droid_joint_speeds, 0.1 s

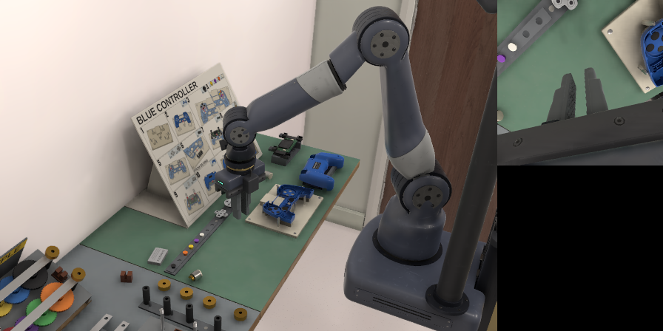R joints -27 28 95 -2 60 50, 420 175 72, -3 -5 -100, -37 -93 6, 14. Torso joints 459. Base. Camera -60 1180 858, 36 -78 -51, -90 -44 4

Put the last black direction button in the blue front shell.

[-0.36, 0.46, -0.73, 0.03, 0.20, 0.31, 0.82, 0.000, 0.000, 0.000, 0.00]
